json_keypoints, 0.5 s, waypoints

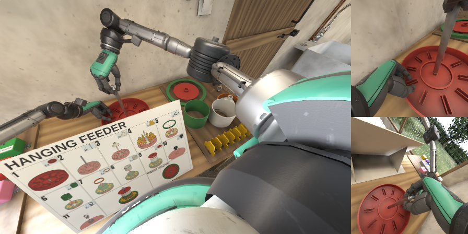R 527 -32 198, -2 3 -100, -50 87 3, 9, tips 15 32 124, 24 56 126, 6 57 125, -10 40 66, -22 40 59. L 568 46 28, -22 -36 -91, -87 48 2, 6, tips 15 -32 124, 16 -62 125, 6 -44 74, -10 -40 66, -22 -39 60. Base. Head -31 50. Camera 88 -40 517, 50 -33 -80, -52 -85 3
{"right": {"points": [529.7, -35.6, 317.5, 534.3, -45.3, 197.1, 519.7, -19.7, 198.1], "thumb": [15.2, 32.0, 124.4], "index": [23.8, 56.0, 125.6], "middle": [6.0, 56.9, 125.3], "ring": [-9.7, 39.8, 65.7], "little": [-21.5, 39.6, 59.4]}, "left": {"points": [593.6, 89.5, 137.1, 556.4, 52.5, 28.4, 578.9, 40.0, 28.0], "thumb": [14.9, -32.1, 124.3], "index": [15.5, -61.6, 125.4], "middle": [6.4, -44.0, 74.2], "ring": [-10.3, -40.3, 66.1], "little": [-21.7, -39.0, 59.8]}, "base": [0.0, 0.0, 0.000], "head": [-0.549, 0.878]}

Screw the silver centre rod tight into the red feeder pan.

{"right": {"points": [527.0, -39.0, 318.4, 526.2, -45.3, 198.1, 528.7, -25.5, 198.7], "thumb": [17.2, 54.5, 117.2], "index": [21.4, 45.1, 121.3], "middle": [6.0, 45.8, 121.2], "ring": [-9.7, 39.8, 62.7], "little": [-20.4, 39.6, 56.0]}, "left": {"points": [593.9, 89.5, 136.8, 556.8, 52.4, 28.1, 578.9, 40.1, 27.7], "thumb": [14.7, -32.2, 124.4], "index": [15.2, -61.5, 125.3], "middle": [6.4, -43.0, 74.2], "ring": [-9.8, -40.3, 65.9], "little": [-21.5, -39.0, 59.9]}, "base": [0.1, 0.1, 0.000]}
